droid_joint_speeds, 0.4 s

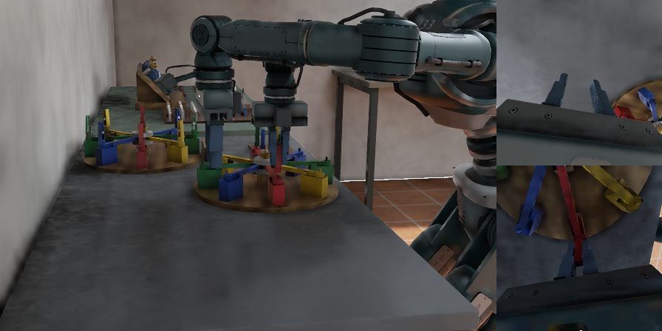R joints 90 5 -94 89 -90 86 -17, 410 62 111, 1 0 -100, -98 -21 -1, 12. L joints 97 51 -94 85 -86 92 -131, 520 303 170, 1 0 -100, 24 -97 0, 40. Torso joints 366. Base. Camera 406 1376 427, 5 -97 -24, -100 -5 0

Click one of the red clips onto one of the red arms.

[-0.03, 0.00, -0.02, -0.02, -0.02, -0.02, 0.00, 1.00, 0.00, 0.00, 0.00, 0.00, 0.00, 0.00, 0.00, 0.63, 0.000, 0.000, 0.000, 0.000]
